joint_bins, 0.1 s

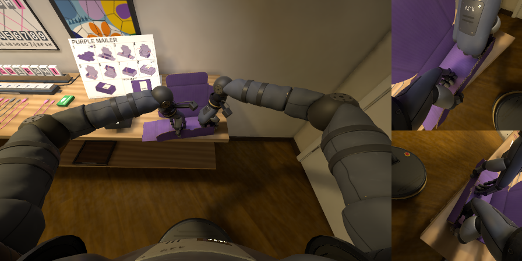R joints 81 22 -96 75 96 -68 -48, 555 -76 824, 5 -37 -93, -12 92 -37, 3, tips 14 31 122, 17 54 121, 6 45 63, -10 43 56, -22 42 51. L joints 71 31 -83 95 65 -76 53, 517 75 835, -39 1 -92, -90 22 38, 41, tips 18 -36 123, 23 -98 124, 3 -86 126, -13 -85 122, -28 -87 109. Torso joints 657. Base. Head 0 52. Camera 122 1 1361, 62 0 -79, 0 -100 0

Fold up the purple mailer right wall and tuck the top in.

128 128 129 127 129 127 128 25 128 126 128 128 133 129 128 128 130 128 128 129 128 127 129 128 128 128 128 128 128 128 112 128 128 128 128 128 128 128 128 128 128 128 128 128 128 128 128 128 128 128 128 128
